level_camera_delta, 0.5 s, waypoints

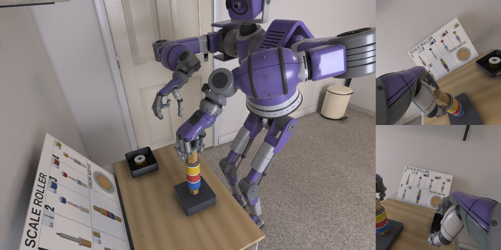R -91 372 705, 5 91 -42, -93 -11 -34, 58, tips 15 10 124, 24 83 125, 6 83 125, -10 40 66. L -15 395 497, 0 100 0, 86 -1 51, 26, tips 15 -19 124, 15 -75 125, 6 -43 73, -10 -41 65. Base. Camera 607, -3 51 86, 100 7 0

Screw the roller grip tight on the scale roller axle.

R500500500500500500501t500499500i500500500m500501500r500500499 L499498499500375500499t500500500i500500500m500500501r500500500 B500500500
